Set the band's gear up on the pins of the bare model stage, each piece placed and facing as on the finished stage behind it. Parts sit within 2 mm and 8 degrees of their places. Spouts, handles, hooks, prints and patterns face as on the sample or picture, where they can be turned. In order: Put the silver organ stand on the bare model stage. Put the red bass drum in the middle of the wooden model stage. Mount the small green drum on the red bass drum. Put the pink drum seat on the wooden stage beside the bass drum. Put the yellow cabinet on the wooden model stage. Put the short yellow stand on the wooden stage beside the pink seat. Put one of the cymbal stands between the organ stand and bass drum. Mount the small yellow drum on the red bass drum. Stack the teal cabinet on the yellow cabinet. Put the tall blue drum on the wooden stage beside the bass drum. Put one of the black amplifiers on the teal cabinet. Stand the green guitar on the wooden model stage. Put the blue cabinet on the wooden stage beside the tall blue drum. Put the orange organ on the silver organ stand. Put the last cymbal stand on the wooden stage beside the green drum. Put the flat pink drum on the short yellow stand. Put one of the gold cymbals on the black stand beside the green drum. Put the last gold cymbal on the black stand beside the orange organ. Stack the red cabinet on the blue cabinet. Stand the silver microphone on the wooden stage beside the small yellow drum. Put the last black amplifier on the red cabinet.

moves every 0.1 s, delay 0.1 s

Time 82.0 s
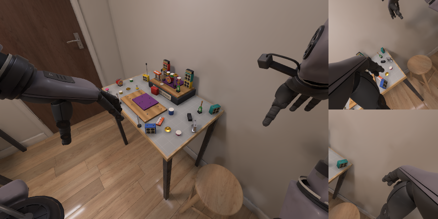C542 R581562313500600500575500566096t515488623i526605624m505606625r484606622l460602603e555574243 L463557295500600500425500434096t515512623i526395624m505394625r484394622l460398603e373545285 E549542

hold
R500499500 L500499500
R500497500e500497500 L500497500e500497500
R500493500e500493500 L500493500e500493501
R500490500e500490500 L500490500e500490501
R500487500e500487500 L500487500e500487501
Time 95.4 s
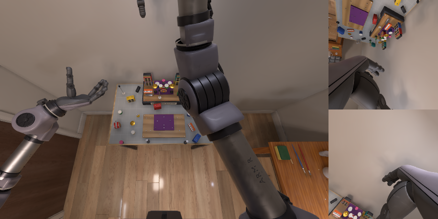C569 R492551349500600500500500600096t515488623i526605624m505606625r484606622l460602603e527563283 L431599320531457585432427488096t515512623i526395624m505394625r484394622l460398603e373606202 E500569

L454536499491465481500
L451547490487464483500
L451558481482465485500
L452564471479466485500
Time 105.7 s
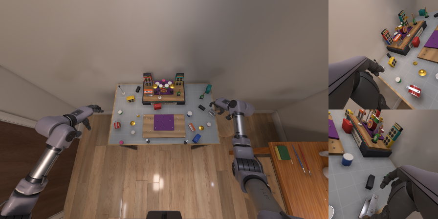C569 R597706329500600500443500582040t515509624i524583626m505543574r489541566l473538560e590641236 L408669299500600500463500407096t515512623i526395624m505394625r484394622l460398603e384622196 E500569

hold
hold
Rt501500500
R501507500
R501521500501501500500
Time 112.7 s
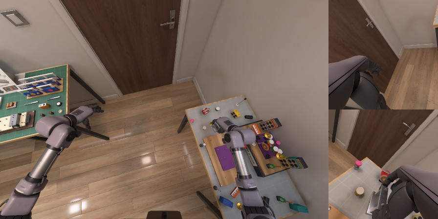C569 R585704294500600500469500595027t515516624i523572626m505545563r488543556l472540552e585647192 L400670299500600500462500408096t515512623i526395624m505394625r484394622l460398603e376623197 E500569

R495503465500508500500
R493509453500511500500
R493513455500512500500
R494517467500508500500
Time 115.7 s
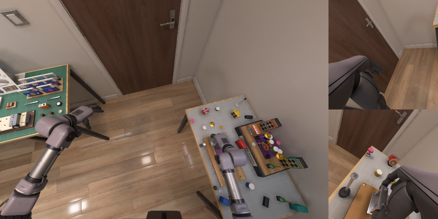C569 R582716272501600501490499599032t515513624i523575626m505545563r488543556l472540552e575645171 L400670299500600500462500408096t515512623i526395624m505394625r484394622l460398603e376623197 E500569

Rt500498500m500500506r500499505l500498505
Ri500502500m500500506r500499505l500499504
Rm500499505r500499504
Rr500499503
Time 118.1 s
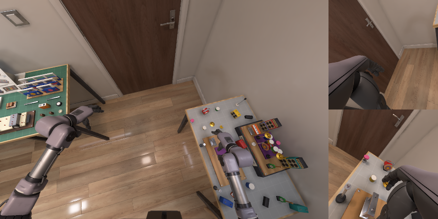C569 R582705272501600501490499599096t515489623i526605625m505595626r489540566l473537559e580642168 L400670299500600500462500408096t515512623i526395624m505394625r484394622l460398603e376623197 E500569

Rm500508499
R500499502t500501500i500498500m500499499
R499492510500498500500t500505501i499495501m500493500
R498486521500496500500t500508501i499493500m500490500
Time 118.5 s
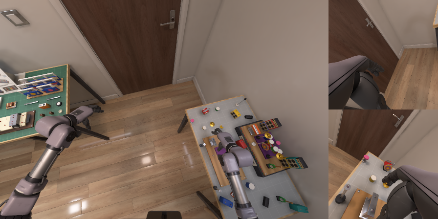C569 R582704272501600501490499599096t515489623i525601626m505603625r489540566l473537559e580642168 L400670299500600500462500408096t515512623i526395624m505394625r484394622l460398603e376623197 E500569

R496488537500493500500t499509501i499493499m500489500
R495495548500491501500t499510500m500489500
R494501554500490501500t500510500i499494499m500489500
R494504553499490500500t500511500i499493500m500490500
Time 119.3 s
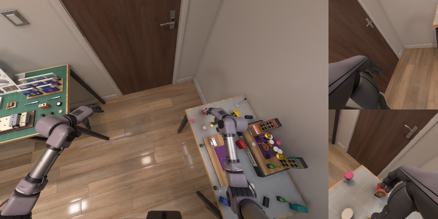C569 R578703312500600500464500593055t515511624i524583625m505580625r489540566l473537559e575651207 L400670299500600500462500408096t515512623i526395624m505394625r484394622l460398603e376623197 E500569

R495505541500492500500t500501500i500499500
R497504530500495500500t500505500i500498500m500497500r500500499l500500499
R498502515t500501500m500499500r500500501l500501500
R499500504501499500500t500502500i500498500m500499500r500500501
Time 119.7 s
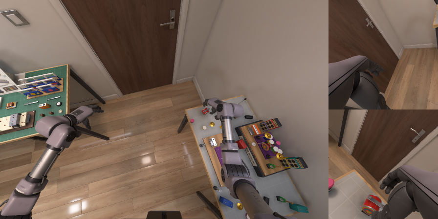C569 R576705328499600500455500589048t515515624i523580626m505577625r489540566l473537559e572648229 L400670299500600500462500408096t515512623i526395624m505394625r484394622l460398603e376623197 E500569

Rt500499500m500501500l500500501
hold
Rr500500499
R500500500
R500502500
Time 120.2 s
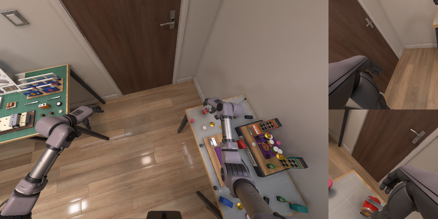C569 R576705328499600500454499589048t515515624i523578626m505578625r489540566l473538560e571648229 L400670299500600500462500408096t515512623i526395624m505394625r484394622l460398603e376623197 E500569

R501515500
R501527500t500502500i500498500m500498500
R500527500t500505500i500495500m500495500
R500519500t500505500i499495500m500495500
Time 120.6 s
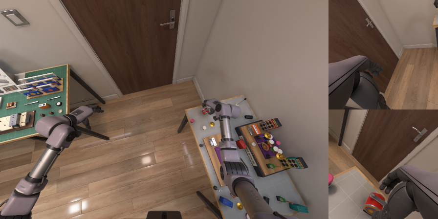C569 R576713328499600500454499589046t515516624i523577626m505577625r489540566l473538560e571647231 L400670299500600500462500408096t515512623i526395624m505394625r484394622l460398603e376623197 E500569

R500512500t500505500i499494500m500495500
R500506500t500504500i499494500m500495500
R500502501t500504500i499494500m500495500
R500501500t500504500i499494500m500495500
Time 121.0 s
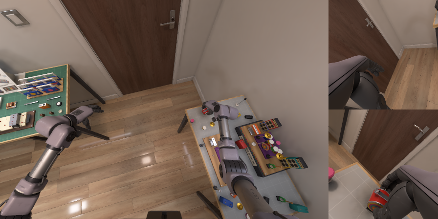C569 R576717328499600500455499589033t515522625i522569626m505570625r489540566l473538560e570647233 L400670299500600500462500408096t515512623i526395624m505394625r484394622l460398603e376623197 E500569

Rt500500499i500499500m500495500
Rt500504499i500498499m500499499l500500499
Rt501510498i500496498m500498498r500500498l500500498
Rt501515497i499494498m500496498r500500497l500500497
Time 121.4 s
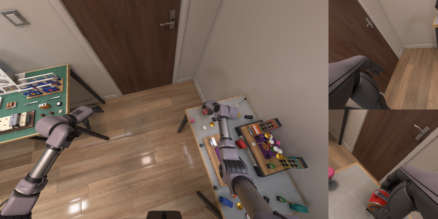C569 R576717328499600500455499589031t515521624i522567625m505568625r489540566l473538559e570647233 L400670299500600500462500408096t515512623i526395624m505394625r484394622l460398603e376623197 E500569

Rr500500497
Ri499493499m500495499r500500497l500500498
R500498500r500500497l500500498
R500488500m500494498r500500497l500500498
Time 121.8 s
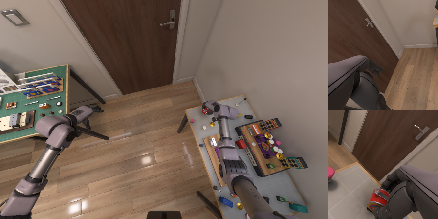C569 R576717328499600500455499589030t515523624i522567625m505568625r489540562l473538556e570647233 L400670299500600500462500408096t515512623i526395624m505394625r484394622l460398603e376623197 E500569

R501477498500502499500r500501497l500500498
R503472489500508499500
R506472477499514500500r500501498l500501498
R509479463499522501500
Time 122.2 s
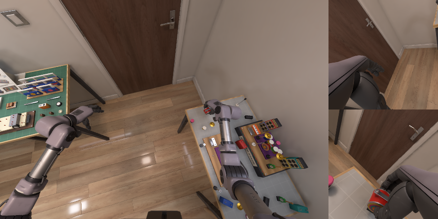C569 R577708325500600500461500592030t515523624i522567626m505568625r488541558l473538554e570649227 L400670299500600500462500408096t515512623i526395624m505394625r484394622l460398603e376623197 E500569

R512483454500529500500t502513498r500501498l500501498
R512489448500532500500
R512490447500533500500
R513492447500533500500r500501499l500501499
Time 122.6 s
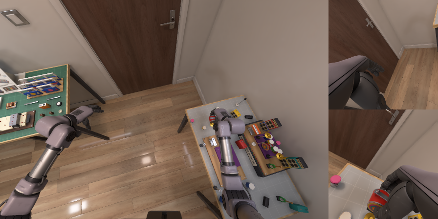C569 R582701306500600500502500600029t515523624i522567626m505568625r488542556l473539552e570652205 L400670299500600500462500408096t515512623i526395624m505394625r484394622l460398603e376623197 E500569

R512493447500533500500
R512493447500534500500
R513492448499533500500
R513493447499533500500
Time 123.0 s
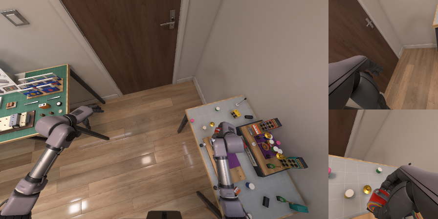C569 R586697284499600501548500588029t515523624i522567626m505568625r488543555l472540551e566651183 L400670299500600500462500408096t515512623i526395624m505394625r484394622l460398603e376623197 E500569

R513493446499533499500
R513494446499534499500
R513496448499533500500
R512502452499530500500
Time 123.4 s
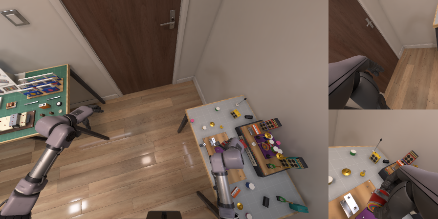C569 R592694261500600501583500555029t515523624i522567626m505568625r488543555l472540551e562646167 L400670299500600500462500408096t515512623i526395624m505394625r484394622l460398603e376623197 E500569

R510510458499526500500
R506521473499517500500
R503530488499508499500
R500532496
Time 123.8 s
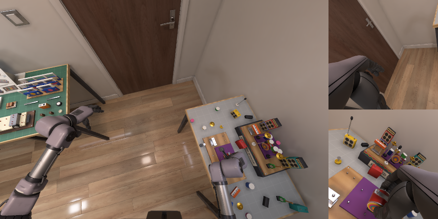C569 R595700247500600500596500527029t515523624i522567626m505568625r488543555l472540551e561642159 L400670299500600500462500408096t515512623i526395624m505394625r484394622l460398603e376623197 E500569

R499527499
R500515500
hold
hold
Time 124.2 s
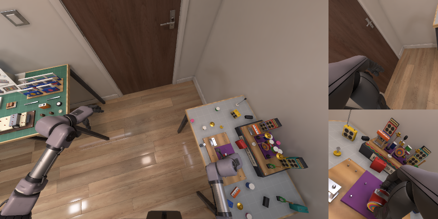C569 R595709246500600500597500525029t515523624i522567626m505568625r488543555l472540551e559643160 L400670299500600500462500408096t515512623i526395624m505394625r484394622l460398603e376623197 E500569

hold
R500500500501500500500
R500500499502500500500
R500502499502500500500
R500503500
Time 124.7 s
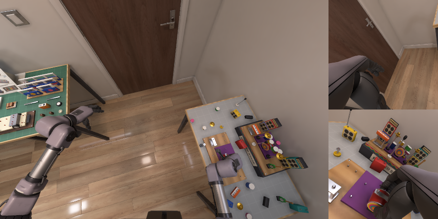C569 R595709246500600501597499525029t515523624i522567626m505568625r488543555l472540551e559642160 L400670299500600500462500408096t515512623i526395624m505394625r484394622l460398603e376623197 E500569

R500504501
R500504500
R500504500
R500503500
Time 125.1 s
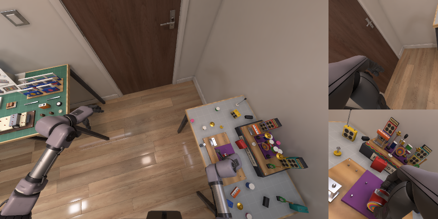C569 R595711246500600502597499525029t515523624i522567626m505568625r488543555l472540551e559642160 L400670299500600500462500408096t515512623i526395624m505394625r484394622l460398603e376623197 E500569

R500502500
hold
hold
Rt500510498i500494498m500496499
Rt500503500i500498500m500499500
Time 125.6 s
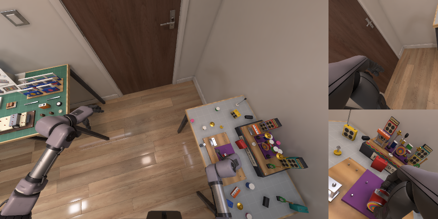C569 R595711246500600502597499525029t515523624i522567626m505568625r488543555l472540551e559643160 L400670299500600500462500408096t515512623i526395624m505394625r484394622l460398603e376623197 E500569

Rt500499500i500501500m500501500
hold
Ri500501500m500501500
Rt500499500i500501500m500501500
Rt500497500i500503500m500503500
R500498500t500493500i501508500m500506500r500499503l500499502
R500487500i501508500m500507500r500497506l500499504
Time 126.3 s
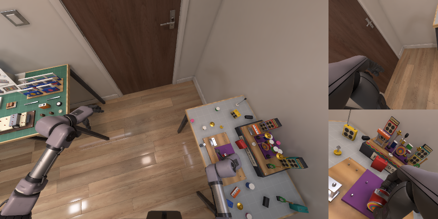C569 R595711246500600502597499525035t515520625i523570626m505570625r488543555l472540551e559643160 L400670299500600500462500408096t515512623i526395624m505394625r484394622l460398603e376623197 E500569

R500475502t500497500r500498508l500499505
R501474513500498500500m500503500l500499505
R502480526500494500500r500500504l500499504
R503489541500491500500
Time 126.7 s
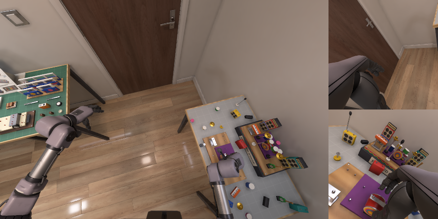C569 R595703248500600502596499526048t515515625i523578626m505577625r489540563l473538556e560642160 L400670299500600500462500408096t515512623i526395624m505394625r484394622l460398603e376623197 E500569

R503497549500489500500r500500502
R503503554500488500500l500500501
R504506553500488500500
R504507553500488500500
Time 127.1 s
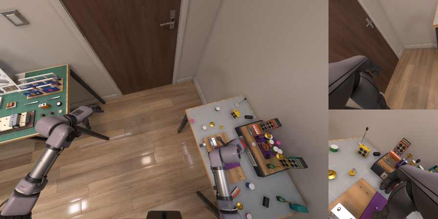C569 R597701267500600502591499541048t515515625i523578626m505578625r489540566l473538559e563649175 L400670299500600500462500408096t515512623i526395624m505394625r484394622l460398603e376623197 E500569

R504506553500488500500
R503506554500488500500
R503507552500488500500
R503507553500488500500
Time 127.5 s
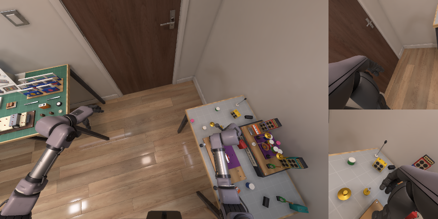C569 R599704290499600501582500557048t515515625i523578626m505578625r489540566l473538559e566653195 L400670299500600500462500408096t515512623i526395624m505394625r484394622l460398603e376623197 E500569

R504507554500488500500
R504507553500488500500
R504508553500488499500
R503511552500488499500
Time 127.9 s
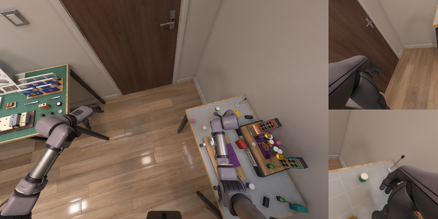C569 R600708313499600500571501570048t515515625i523578626m505578625r489540566l473538559e567652215 L400670299500600500462500408096t515512623i526395624m505394625r484394622l460398603e376623197 E500569

R502516547500490500500
R502519535501492500500
R501519522501495500500
R500513508
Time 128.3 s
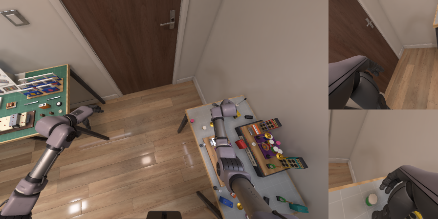C569 R602713333500600500560500580048t515515625i523578626m505578625r489540566l473538559e567646236 L400670299500600500462500408096t515512623i526395624m505394625r484394622l460398603e376623197 E500569

R499505502
hold
hold
R500510499
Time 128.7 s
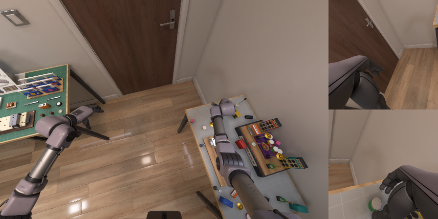C569 R602717335500600500558500581048t515515625i523578626m505578625r489540566l473538559e567644240 L400670299500600500462500408096t515512623i526395624m505394625r484394622l460398603e376623197 E500569

R500519499t500502500i500497500m500498500
R499519499500499500500t500506500i499494500m500495500
R500512500i499494500m500495500
R500507500t500505500i499494500m500495500
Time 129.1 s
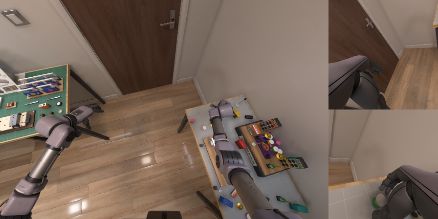C569 R602722334500600500558500582043t515517625i523575626m505576625r489540566l473538559e566643243 L400670299500600500462500408096t515512623i526395624m505394625r484394622l460398603e376623197 E500569

R500505500t500504500i499493500m500495500
Rt500505500i499493500m500495500
Rt500505500i499493500m500495500
Rt500505500i499493499m500495500
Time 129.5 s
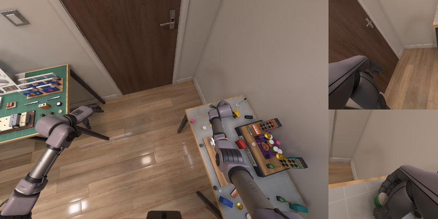C569 R602724335500600500558500582030t515523625i522567626m505569625r489540566l473538559e566642244 L400670299500600500462500408096t515512623i526395624m505394625r484394622l460398603e376623197 E500569

Rt500505500i499492499m500495500
Rt500501499i500497499m500495500
Rt500503499i500497499m500499500
Rt501508498i500495498m500499499r500500499l500500499
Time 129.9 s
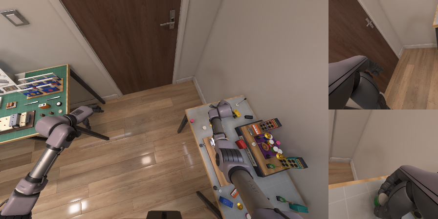C569 R602724335500600500558500582024t515525625i522563626m505563626r489540566l473538559e566642244 L400670299500600500462500408096t515512623i526395624m505394625r484394622l460398603e376623197 E500569

Rt501513497i499493498m500497498r500500497l500500497
R500500498t502515497i499492498m500495498
R500491493r500500497l500500498
R500482486r500500497l500500498
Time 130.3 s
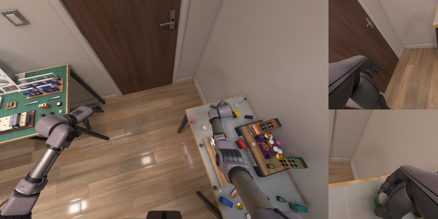C569 R602724334500600500558500582022t515527624i522563626m505564625r489541563l473538557e566642244 L400670299500600500462500408096t515512623i526395624m505394625r484394622l460398603e376623197 E500569

R499476472t501513497l500500498
R498476459r500500497l500500498
R497481451
R497484449r500501497l500501498
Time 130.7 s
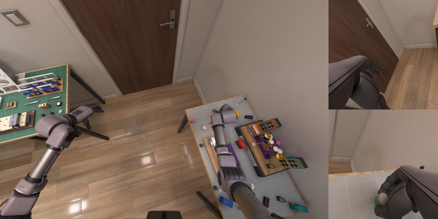C569 R601714320500600500558500582022t514527624i522563626m505564625r489541560l473538554e568649226 L400670299500600500462500408096t515512623i526395624m505394625r484394622l460398603e376623197 E500569

R497486448
R497487447
R498488448t502513497r500501498l500501498
R498487447
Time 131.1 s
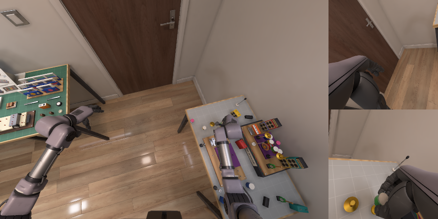C569 R600708298500600500558500582022t514527624i522563626m505564625r488542557l473539553e571652201 L400670299500600500462500408096t515512623i526395624m505394625r484394622l460398603e376623197 E500569

R497488448
R497488448
R497487447
R498487447
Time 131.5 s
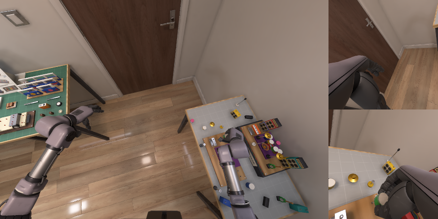C569 R598703276500600500558500582022t515527624i522563626m505564625r488542556l472539551e576647177 L400670299500600500462500408096t515512623i526395624m505394625r484394622l460398603e376623197 E500569

R498488447
R498490449
R497494449
R497500454
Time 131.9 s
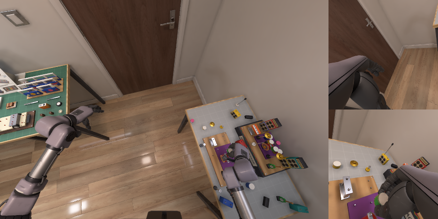C569 R597698254500600500558500582022t515527624i522563626m505564625r488542556l472539551e582634156 L400670299500600500462500408096t515512623i526395624m505394625r484394622l460398603e376623197 E500569

R498508467
R499513482
R499510492
hold
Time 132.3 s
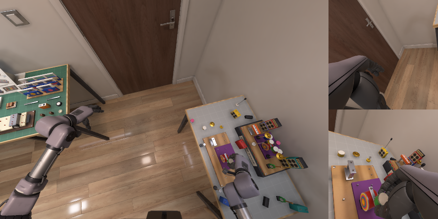C569 R596701241500600500558500582022t515527624i522563626m505564625r488542556l472539551e583624145 L400670299500600500462500408096t515512623i526395624m505394625r484394622l460398603e376623197 E500569

hold
hold
R500500501
R501502501
R501505501500501500500
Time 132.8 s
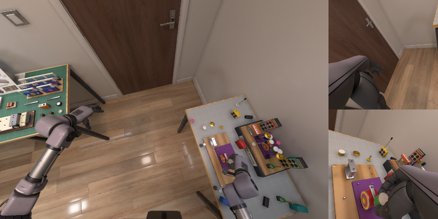C569 R596701241500600500558500582022t515527624i522563626m505564625r488542556l472539551e582624144 L400670299500600500462500408096t515512623i526395624m505394625r484394622l460398603e376623197 E500569

R500505501
R499505500
R500504499
R500503500
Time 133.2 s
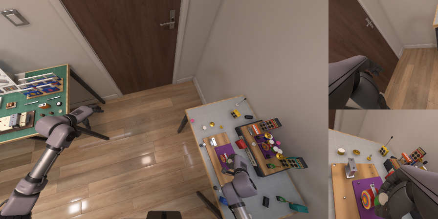C569 R596704241500600500558500581022t515527624i522563626m505564625r488542556l472539551e581626145 L400670299500600500462500408096t515512623i526395624m505394625r484394622l460398603e376623197 E500569

hold
R500501500
hold
hold
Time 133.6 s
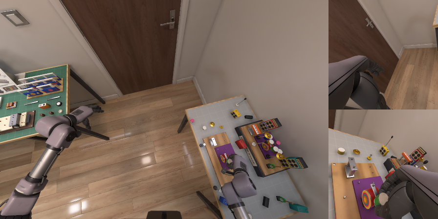C569 R596704241500600500558500581022t515527625i522563626m505564625r488542556l472539551e581626145 L400670299500600500462500408096t515512623i526395624m505394625r484394622l460398603e376623197 E500569

Rt502512497r500501500l500501500
R500501500500499500500t501505499i500496499m500498499
Rt500499500i500501500m500501500r500499500l500499500
R500501500500500500500r500499500l500499500
Ri500501500m500501500
Rt500499500i500501500m500501500
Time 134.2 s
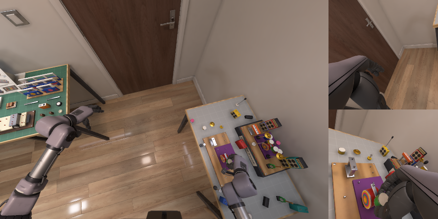C569 R596704241500600500558500582025t515525625i522564626m505565625r488542556l472539551e581626145 L400670299500600500462500408096t515512623i526395624m505394625r484394622l460398603e376623197 E500569

Rt500498500i500502500m500502500
Rt500495500i501506500m500506500r500500502l500500501
Rt500493500i501510500m500508500r500499505l500499504
R500498501i501509499m500508500r500499505l501498505
